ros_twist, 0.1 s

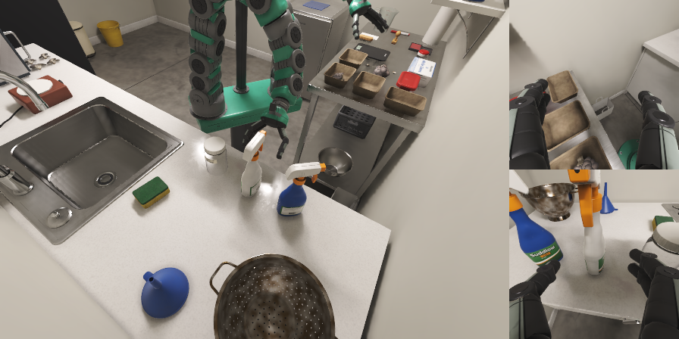R 541 -165 120, 60 -65 -46, -74 -68 -1, 101, tips 0 -59 146, 12 59 147, -12 59 147. L 233 475 293, 84 9 -53, 5 -99 -10, 126, tips 0 75 145, 12 -74 147, -12 -74 147. Camera 996 -427 659, -56 29 -78, 41 91 5

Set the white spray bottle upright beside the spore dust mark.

right_twist: {linear: {x: -0.087, y: 0.093, z: 0.121}, angular: {x: 0.00, y: 0.00, z: 0.00}}
right_gripper: {position: 0.102}
right_thumb: {thumb_x: 0.000, thumb_y: 0.000, thumb_z: 0.000}
right_index: {index_x: 0.000, index_y: 0.000, index_z: 0.000}
right_middle: {middle_x: 0.000, middle_y: 0.000, middle_z: 0.000}
left_twist: {linear: {x: 0.000, y: 0.000, z: 0.000}, angular: {x: 0.00, y: 0.00, z: 0.00}}
left_gripper: {position: 0.126}
left_thumb: {thumb_x: 0.000, thumb_y: 0.000, thumb_z: 0.000}
left_index: {index_x: 0.000, index_y: 0.000, index_z: 0.000}
left_middle: {middle_x: 0.000, middle_y: 0.000, middle_z: 0.000}
